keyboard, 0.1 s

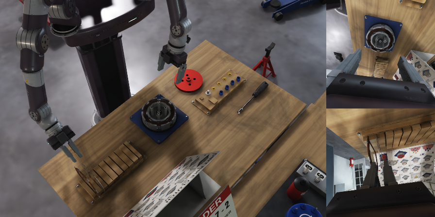R -365 1178 589, 55 63 -55, 71 -2 70, 18. L 3 1062 908, -19 96 -19, 71 0 -71, 94. Base. Camera 2173, -2 82 57, 100 2 0

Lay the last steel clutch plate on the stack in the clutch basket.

R> d5 f5 s5 k1 x3
